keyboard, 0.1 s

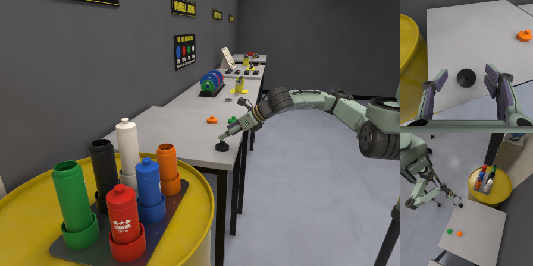R 107 377 897, -65 64 41, 54 0 84, 78. Base. Camera 452, 0 39 92, 100 0 0

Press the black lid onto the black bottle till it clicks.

> a3 f9 w2
